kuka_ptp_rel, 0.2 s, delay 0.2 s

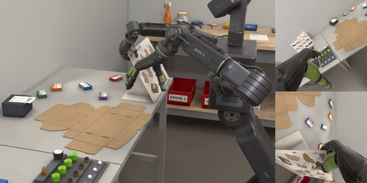R joints 95 40 -86 82 53 -102 13, 564 -344 1089, -27 -67 -69, 93 1 -38, 29, tips 15 25 124, 21 69 125, 4 69 125, -12 70 122, -27 71 109. L joints 58 115 -21 127 110 -77 26, 295 387 1211, 0 0 -100, -100 0 0, 96, tips 15 12 123, 21 -106 124, 4 -106 125, -13 -107 122, -28 -104 102. Torso joints 449. Base. Camera -28 1659 1704, 25 -90 -36, -96 -27 1

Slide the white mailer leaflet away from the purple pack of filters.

R: GRIP(16.2)
R: SET_thumb({thumb_x 0.1, thumb_y 1.7, thumb_z 0.0})
R: SET_index({index_x 0.0, index_y -3.2, index_z 0.1})
R: SET_middle({middle_x 0.0, middle_y -2.3, middle_z 0.1})
R: SET_ring({ring_x 0.0, ring_y -2.3, ring_z 0.0})
R: SET_little({little_x -0.1, little_y -2.4, little_z 0.0})
